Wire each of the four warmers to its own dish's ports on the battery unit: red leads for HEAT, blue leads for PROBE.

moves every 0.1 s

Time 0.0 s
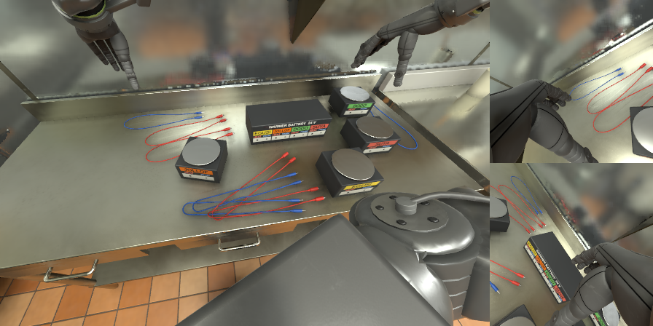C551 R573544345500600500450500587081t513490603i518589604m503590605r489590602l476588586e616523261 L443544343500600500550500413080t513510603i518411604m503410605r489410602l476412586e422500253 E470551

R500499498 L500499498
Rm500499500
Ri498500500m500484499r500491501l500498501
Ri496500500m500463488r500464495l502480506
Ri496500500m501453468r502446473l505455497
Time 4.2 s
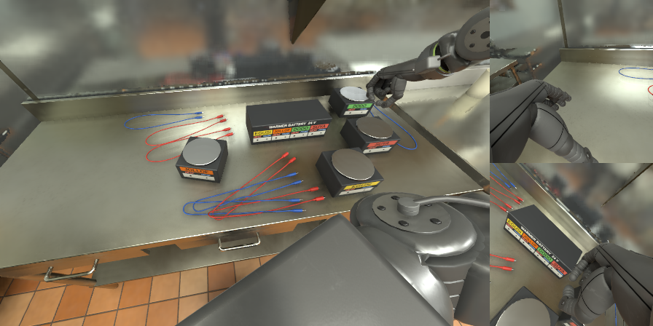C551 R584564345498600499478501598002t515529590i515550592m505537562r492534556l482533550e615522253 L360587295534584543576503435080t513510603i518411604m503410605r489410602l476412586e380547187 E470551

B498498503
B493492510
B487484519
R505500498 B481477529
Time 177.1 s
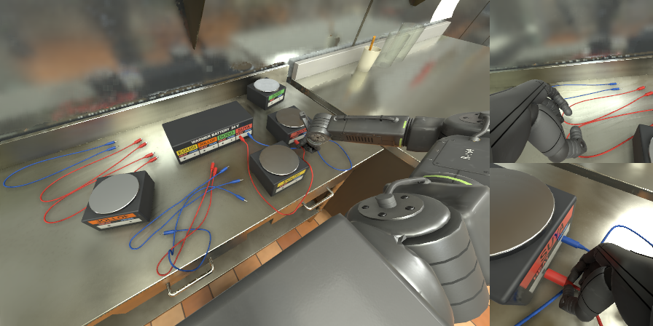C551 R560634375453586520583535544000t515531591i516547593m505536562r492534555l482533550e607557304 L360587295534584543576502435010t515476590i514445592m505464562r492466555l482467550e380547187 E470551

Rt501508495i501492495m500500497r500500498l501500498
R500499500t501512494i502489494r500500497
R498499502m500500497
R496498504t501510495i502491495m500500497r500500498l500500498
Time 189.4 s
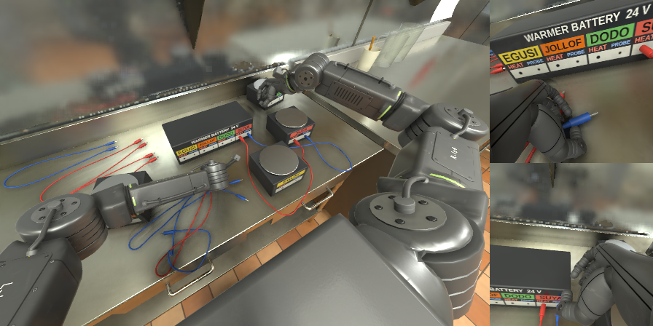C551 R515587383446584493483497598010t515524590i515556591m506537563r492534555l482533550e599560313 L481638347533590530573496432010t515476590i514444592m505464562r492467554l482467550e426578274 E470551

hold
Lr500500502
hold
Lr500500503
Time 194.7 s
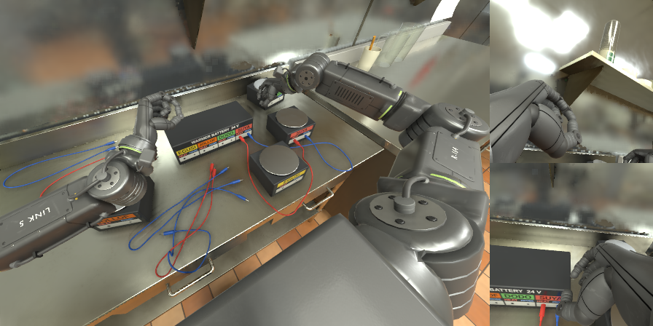C552 R516587383446584493482497598010t515524590i515556591m506537563r492534555l482533550e599560313 L467558335568516571550561438000t514467590i516458592m505463559r491466552l482467547e390574244 E470551

L486417485503507511500e480427487
Re499499501 L486417485501504510500e484422483
L487416484500503508500t501498499i501502498r500500499e490420480
L487417484500501503500
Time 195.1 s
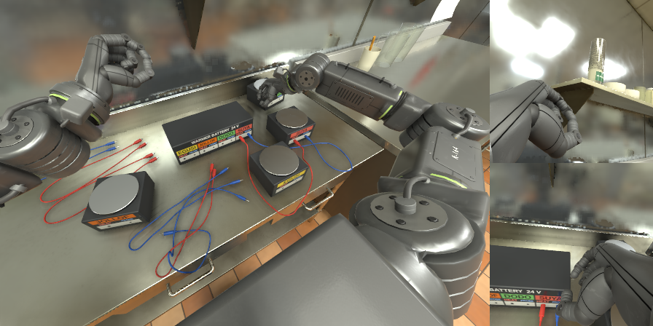C552 R516587383446584493483497598010t515524590i515556591m506537563r492534555l482533550e600560312 L462529331570523567538567437000t514467590i516458592m506463558r491466551l482466546e384550239 E470551

L487417485501500499500
L488418486502499494500e503450483
L488419487503499490500e505458486
L488420487504498486500e507465490
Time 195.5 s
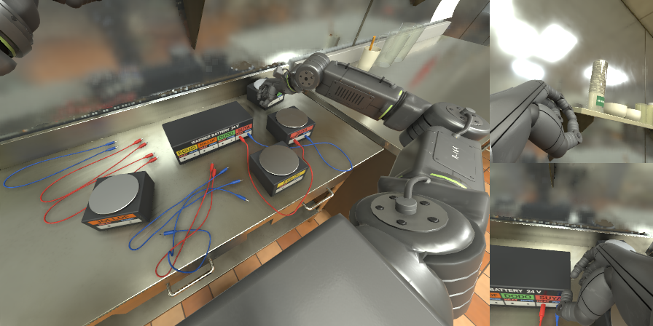C552 R516587383446584493483497598010t515524590i515556591m506537563r492534555l482533550e600560313 L458503327571517568543566438000t515467590i517458591m505463558r491466551l482466546e384532233 E470551

L489420487504498483500e508471495
L490421487505497479500e510476502
L490422488506497477500e511479507
L491423489507497475500t500499499e513484514
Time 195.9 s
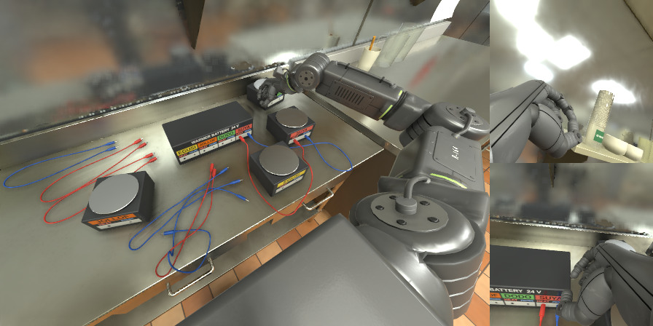C552 R516587383446584493483497598010t515524590i515556591m506537563r492534555l482533550e600560313 L455478324571498570558557442000t515467590i517458591m505463558r491466551l482466546e387523232 E470551

L491423490508497474500e515488522
L492423490508497474500e519489528
L492423490507497474500e523488533
L492423491507496475500e528482531
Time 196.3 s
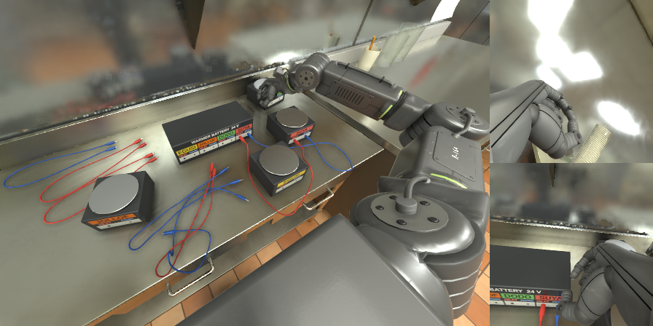C552 R516587383446584493483497598010t515524590i515556591m506537563r492534555l482533550e600560313 L452455322566477571572545447000t514467590i517458591m505463558r491466551l482466546e393518239 E470551

L492423491506497477500e532474525
L493422492506497479500e536467518
L494421492505497482500e540462513
L495426493504498486500e542461509
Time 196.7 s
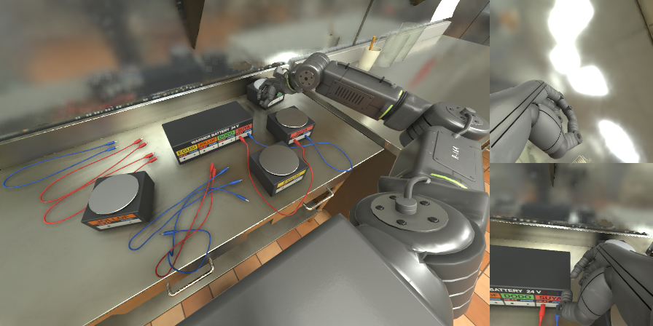C552 R516587383446584493483497598010t515524590i515556591m506537563r492534555l482533550e599560312 L450427320556457571583529452000t514467590i517458591m505463558r491466551l482466546e403509245 E470551

L495433494503498489500e542464505
L496445495e538470502
L496457495502498495500e532477501
L497473496e521485501
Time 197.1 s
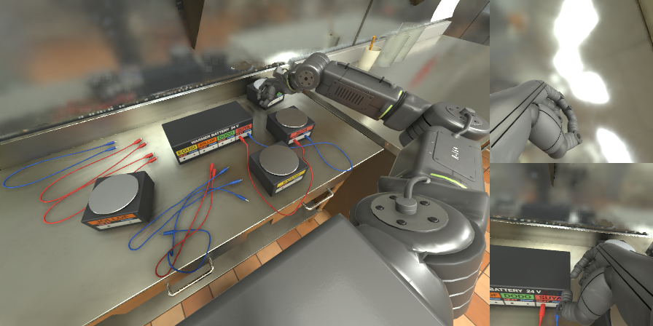C552 R515587383446584493483497598010t515524590i515556591m506537563r492534555l482533550e599560313 L448409319552452571585523453000t514467590i517458591m505463558r491466551l482466546e415498246 E470551

L498486497501499498500t500498499
hold
hold
hold
hold
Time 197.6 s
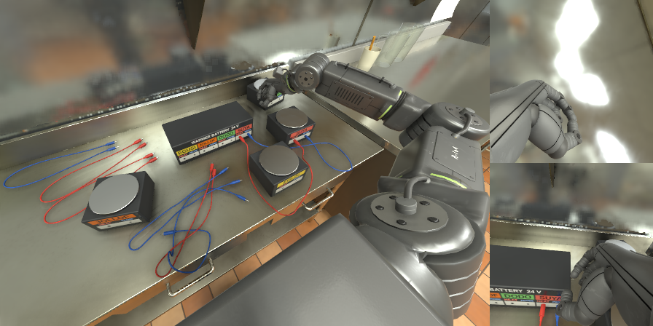C552 R515587383446584493483497598010t515524590i515556591m506537563r492534555l482533550e599560313 L448408319551451571586522454000t514467590i517458591m505463558r491466551l482466546e418497246 E470551

hold
hold
L499500497
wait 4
L504508510498499503500t500499499i500500499
L510518525495498505500t500504500i499495500m500500502r500500502l500500501
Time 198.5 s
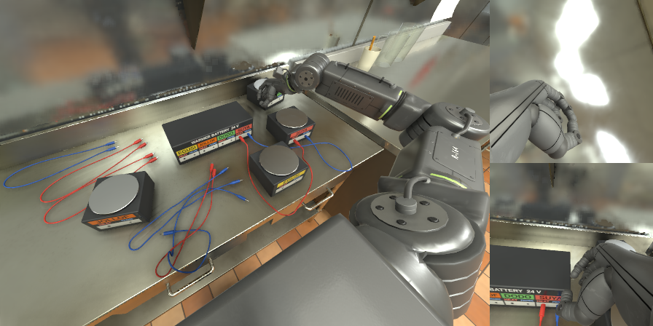C552 R515587383446584493483497598010t515524590i515556591m506537563r492534555l482533550e599560313 L448408319551451571586522454000t514467590i517458591m505463558r491466551l482466546e418497246 E470551

L516532542491498509500t500509502i499489501m500500504r500501503l501501503
L520542553488497511500t500510501i499488501m500500504
L523551558485498513500i498491501r500501502e513510521
L523557557484498513500t500502500i499496500r500500502l500500501e512511521
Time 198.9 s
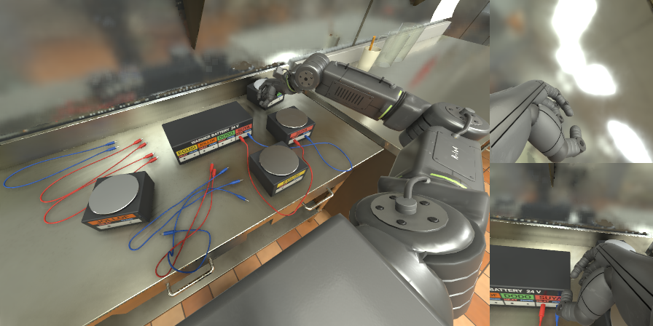C552 R515587383446584493483497598010t515524590i515556591m506537563r492534555l482533550e599560312 L455420335553466577584526453009t514476591i515446592m505464562r492467554l482467549e421499252 E470551

L523561553484499514500l500500501e510513520
L522565549484499514500e508516521
L522568545485500513500e506518520
L521572542485500513500e504519519
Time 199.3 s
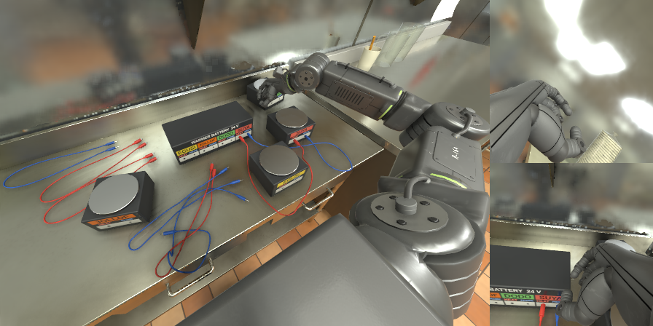C552 R515587383446584493483497598010t515524590i515556591m506537563r492534555l482533550e599560312 L462441352556487582581530450009t514476591i515444592m505464562r492467555l482467550e424504258 E470551

L521575538485501513500e502520518
L520577533484501513500e500521517
L519580528484502512500e498522516
L518581524484503512500e497523515
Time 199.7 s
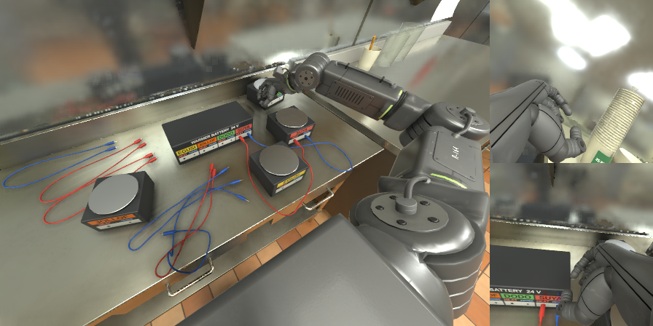C552 R515587383446584493483497598010t515524590i515556591m506537563r492534555l482533550e599560312 L469466364557509582576533444009t514476591i515444592m505464562r492467556l482467550e423510263 E470551

L517582519485503511500e495524513
L517583515485503511500e495524512
L516585511485504511500e495524512
L516586508485504511500e494526510
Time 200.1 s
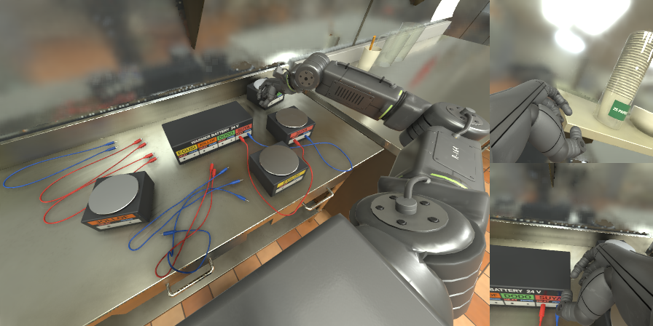C552 R515587383446584493483497598010t515524590i515556591m506537563r492534555l482533550e599560312 L475493370557529577570532436009t514476591i515444592m505464562r492467556l482467550e422518267 E470551

L515587503485504510500e494525509
L514587500485505510500e495524509
L513586496486505510500e494525508
L513586492486505510500e494526507
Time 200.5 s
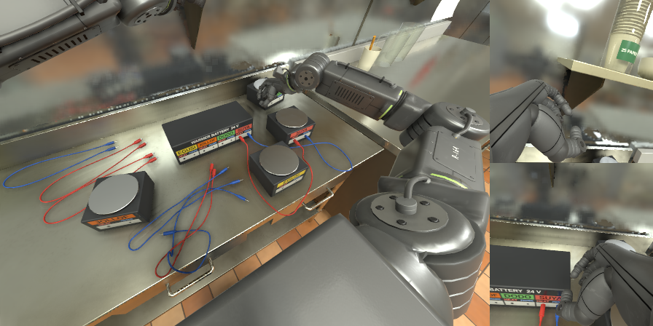C552 R515587383446584493483497598010t515524590i515556591m506537563r492534555l482533550e599560312 L479521371557546568563529428009t514476591i515444592m505464562r492467556l482467550e419526270 E470551

L512586489486505509500e494527506
L512587486486506509500e495528506
L511586483486506508500e495528505
L510586480486506508500e496526504
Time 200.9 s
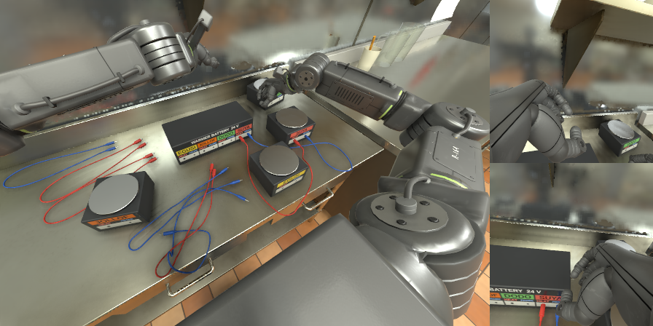C552 R515587383446584493483497598010t515524590i515556591m506537563r492534555l482533550e599560312 L483546368555559559557525422009t514476591i515444592m505464562r492467556l482467550e417535272 E470551

L509585476486506508500
L509584474486506508500
L508583471486507507500e499528504
L508582469486507507500e498528502
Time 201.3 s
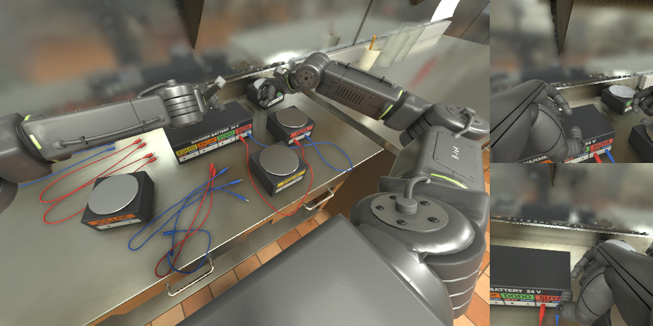C552 R515587383446584493483497598010t515524590i515556591m506537563r492534555l482533550e599560312 L486573361553572546550517415009t514476591i515444592m505464562r492467556l482467550e416543273 E470551

L507582466486507507500e498527501
L507581463486507507500e501529502
L506579460486507507500e500530500
L506577458486507507500e500529499
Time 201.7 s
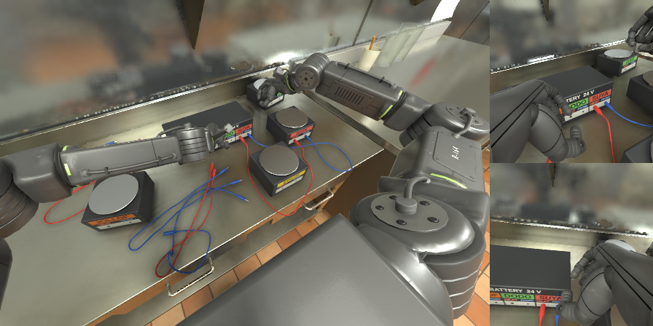C552 R515587383446584493483497598010t515524590i515556591m506537563r492534555l482533550e599560312 L488600350550581530543508410009t514476591i515444592m505464562r492467556l482467550e415553273 E470551

L504571459487507506500e501527499
L504564461488507505500e502525499
L502553470491505504500e503522499
L501541480e505520500
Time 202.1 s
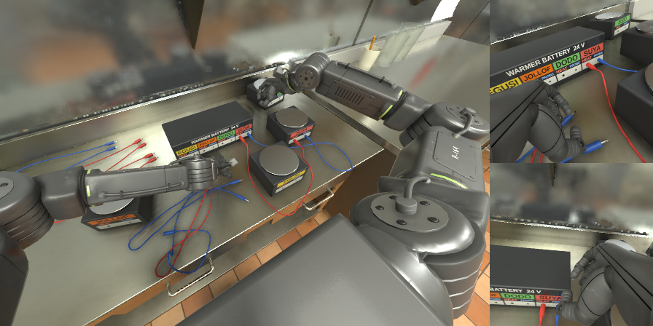C552 R515587383446584493483497598010t515524590i515556591m506537563r492534555l482533550e599560312 L489625337545588514535497406009t514476591i515444592m505464562r492467556l482467550e415561272 E470551

L500526489
L500514494
L500505497
hold
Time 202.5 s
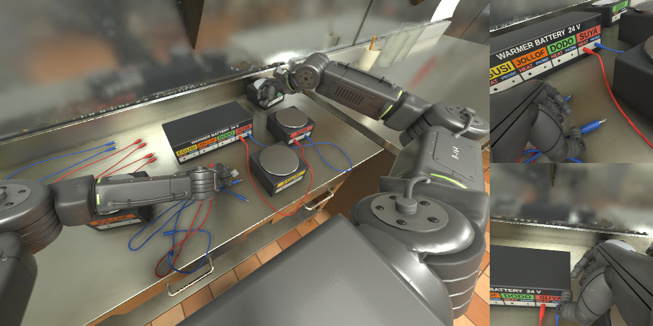C552 R515587383446584493483497598010t515524590i515556591m506537563r492534555l482533550e599560312 L489632334544589512534495406009t514476591i515444592m505464562r492467556l482467550e416565272 E470551

hold
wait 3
L499499500
hold
hold
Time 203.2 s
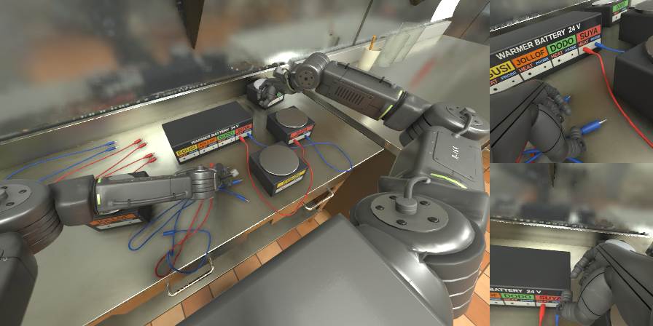C552 R515587383446584493483497598010t515524590i515556591m506537563r492534555l482533550e599560312 L489632334544589512534495406009t514476591i515444592m505464562r492467556l482467550e416565272 E470551

hold
hold
L505504499
L509510499
L511516499500499500500
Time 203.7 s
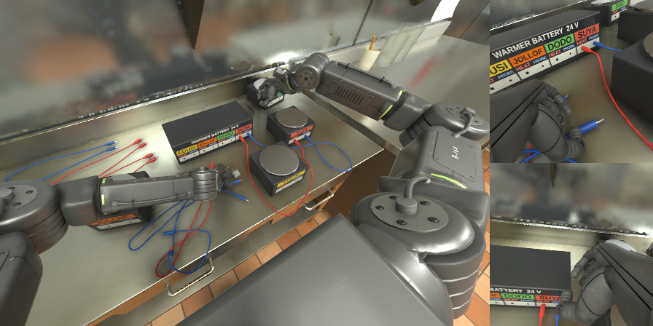C552 R515587383446584493483497598010t515524590i515556591m506537563r492534555l482533550e599560312 L490633335544589512534495406009t514476591i515444592m505464562r492467556l482467550e417566273 E470551

L509519498
L506519498
L502516498
L500510499500500500500
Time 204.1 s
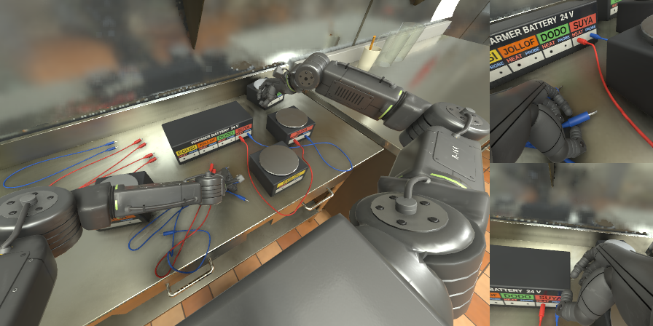C552 R515587383446584493483497598010t515524590i515556591m506537563r492534555l482533550e599560312 L493639335544589512535495406009t514476591i515444592m505464562r492467556l482467550e420571273 E470551

L500505498
hold
hold
Li499500501
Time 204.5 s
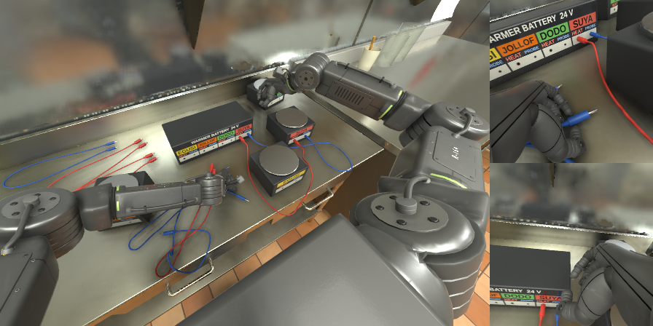C552 R515587383446584493483497598010t515524590i515556591m506537563r492534555l482533550e599560313 L493640335544589512535495406009t514476591i515444591m505464562r492467556l482467550e420572273 E470551

Lt500496500i500504501
L500500498t500495500
L500500498i500504501
Li500505501
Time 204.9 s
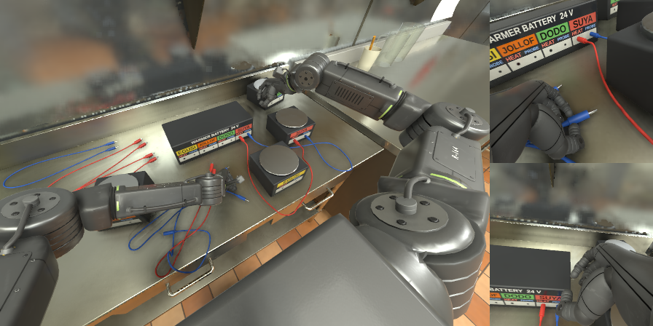C552 R515587383446584493483497598010t515524590i515556591m506537563r492534555l482533550e599560312 L493640335544589512535495406003t514472591i515448592m505464562r492467556l482467550e420572273 E470551

L500498498i500505500
L500496498i500505500e501494502
L500492498t500501499i500502499
L500485499t501498497i501504497m500500498r500500498l500500498
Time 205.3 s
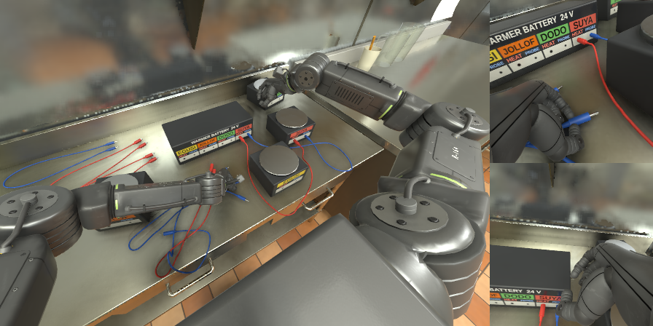C552 R515587383446584493483497598010t515524590i515556591m506537563r492534555l482533550e599560312 L493639334544589512535495406002t514473591i515452592m505464562r492467555l482467550e420571273 E470551

L500478499t501498498i501502498m500500497
L500471499t501496499i501504499r500500497
L500471498m500500497l501500498
L500478498r500500498
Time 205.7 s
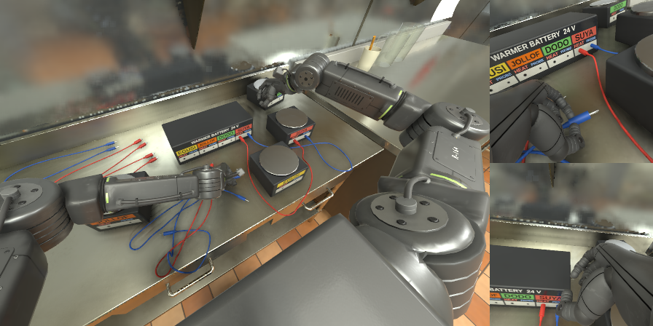C552 R515587383446584493483497598010t515524590i515556591m506537563r492534555l482533550e599560312 L493631334544589512535495406001t515472590i516453592m506463558r492467553l482467547e419566273 E470551

Lt500496498i500504498m500500497r500500498l501500498
Lr500500498l500500498
hold
hold
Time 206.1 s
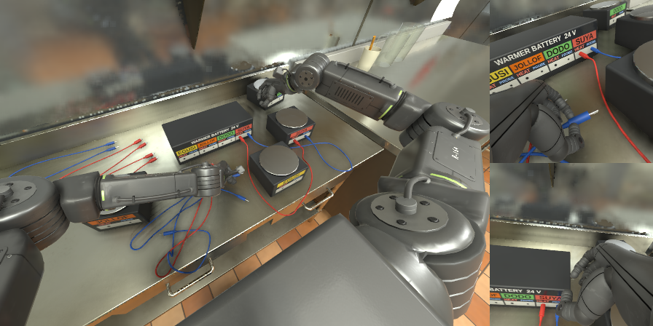C552 R515587383446584493483497598010t515524590i515556591m506537563r492534555l482533550e599560312 L493629334544589512535495406001t514472590i515453592m506463556r492467550l482467545e418564273 E470551

L496486497505499495500e490497495
L492472496511498490500m500499499r500499499l500499499e478500487
L487455494518496484500e466506477
L483444492522495479500t501495499i501504498e460512469
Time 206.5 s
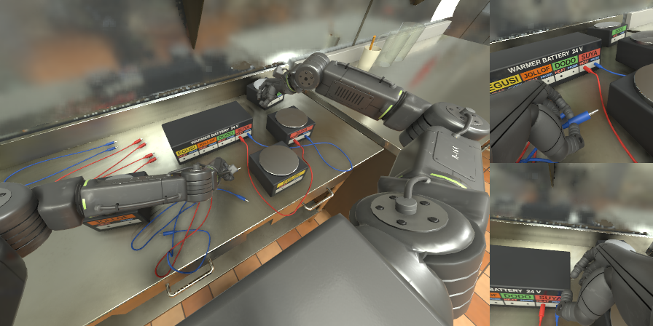C552 R515587383446584493482497598010t515524590i515556591m506537563r492534555l482533550e599560312 L491622334551584520536500407001t514472590i515453592m506463555r492466550l482466545e412564270 E470551

L482435491524495477500t501494498i501505497m500500499r500499499l500499499e459516464
L481430491525496476500i501506497e464515464
L481428491524496477500t500493497i501507497m500500498r500499498l500499499e469515465
L481427491524497478500t501492496i502507496e473513467
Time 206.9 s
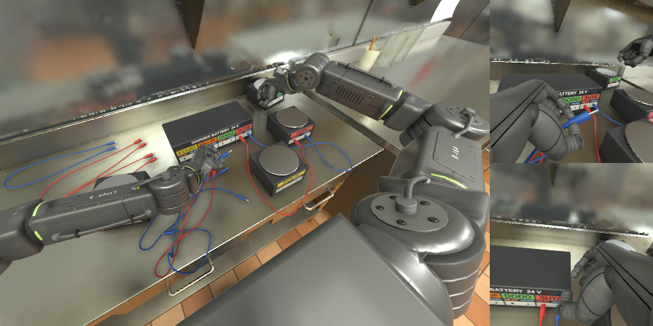C552 R515587383446584493482497598010t515524590i515556591m506537563r492534555l482533550e599560312 L486597333569558544544515411001t514471590i515453592m506463554r492465548l482465544e400568260 E470551

L481426491522497478500t501491496i502508496l500500499e478513470
L482425491522497478500r500499499e483515473
L482425491521497478500e490523476
L482425492521497478500i500508495e497530480
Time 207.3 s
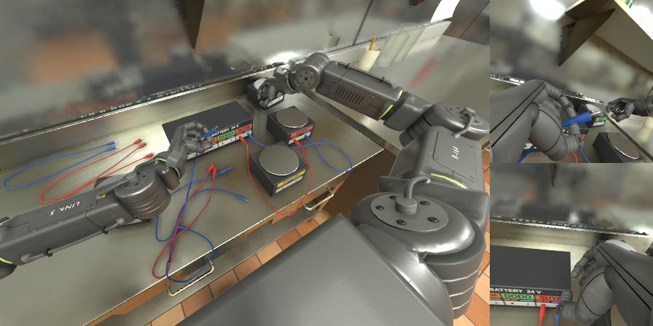C552 R516587383446584493482497598010t515524590i515556591m506537563r492534555l482533550e599560312 L481573331577529556551523417001t514471590i518454592m506463553r492464547l481465543e394572251 E470551

L482425492519497480500e500527485
L481423492516497483500e500511493
L481421492e493484499
L482419491505500494500e487457501
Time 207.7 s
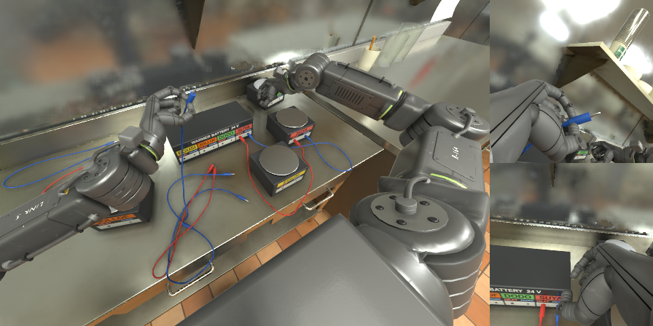C552 R516587383446584493483497598010t515524590i515556591m506537563r492534555l482533550e599560313 L475548329579508561557526422000t514471591i518454592m506463553r492464547l481465543e393576248 E470551

L483418491501501498500e486439501
L483417491499501500500e485432496
Re499501501 L484417491e489431493
L484417491t503491496e493434490
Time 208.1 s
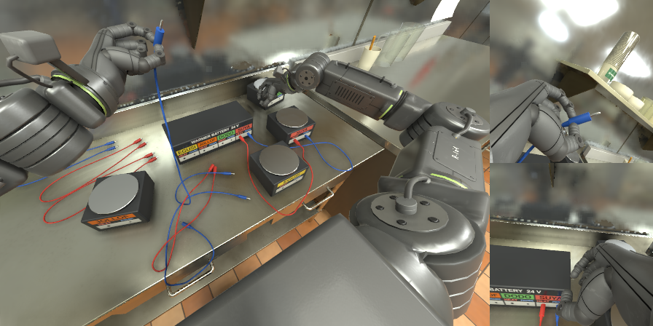C552 R516587383446584493483497598010t515524590i515556591m506537563r492534555l482533550e600560312 L470523327580508560557526422000t514471591i518454591m506463553r492464547l481465543e389555247 E470551

L485417491501500500500e497440489
L485418491503499498500e501447490
L485418491505498496500
L486419491507497494500
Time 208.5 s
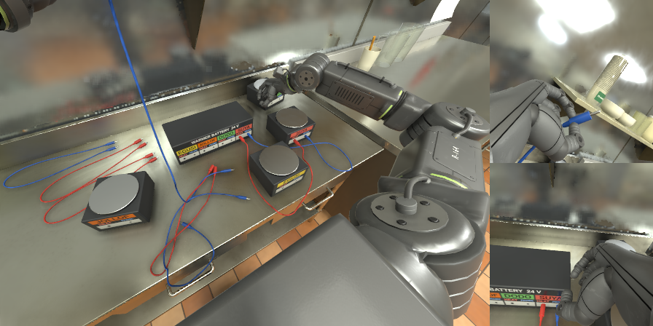C552 R516587383446584493483497598010t515524590i515556591m506537563r492534555l482533550e600560313 L465500326579505561558526423000t515471591i518454591m506463553r492464547l481465543e388538244 E470551

L487419492509497492500e510468501
L487419493511496491500e512471504
L487420493512496490500e514472506
L488420493513495490500e517473509
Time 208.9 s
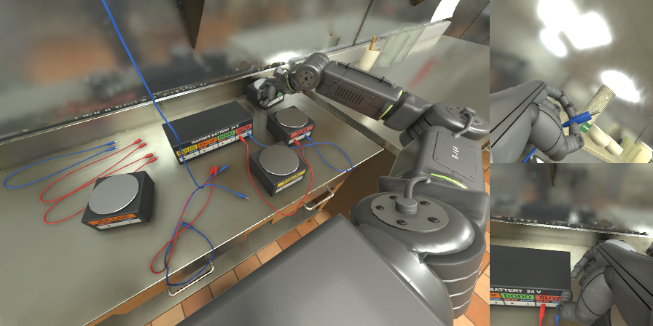C552 R516587383446584493483497598010t515524590i515556591m506537563r492534555l482533550e600560313 L461471324576490564563529428000t515471591i518454591m506463553r492464547l481465543e392527245 E470551

L489420493513495489500e520473511
L489420493513495489500e523472512
L490420493513495489500e526470512
L491420494512495490500e529468511
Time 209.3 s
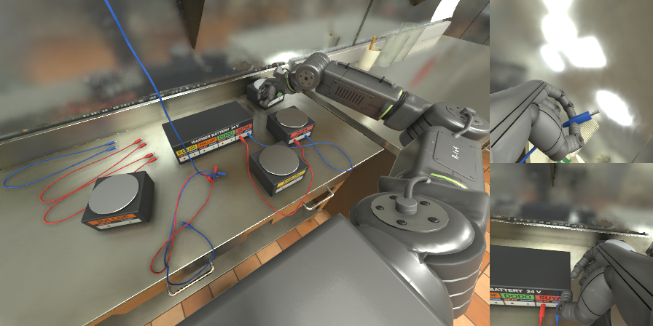C552 R516587383446584493483497598010t515524590i515556591m506537563r492534555l482533550e600560312 L458449323572475565569530434000t515471591i518454591m506463553r492464547l481465543e398518247 E470551

L492419494511496491500t503490495e534464509
L492420495510496492500e538462507
L494425495508497494500e541462503
L495432496506497495500e541461498
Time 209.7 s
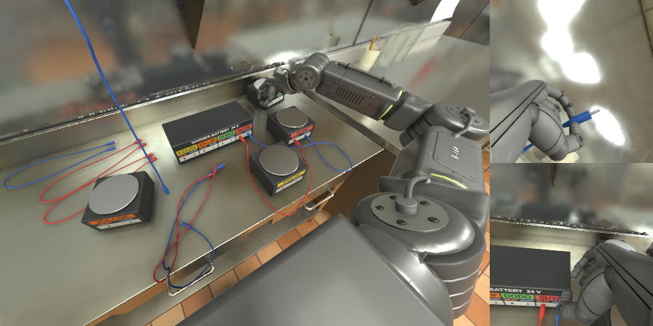C552 R516587383446584493483497598010t515524590i515556591m506537563r492534555l482533550e599560312 L455423322567463564574530440001t515471590i518454592m506463553r492464547l481465543e409506249 E470551

L496444496e538466496
L496457496503498497500e533473496
L497473496502499498500
hold
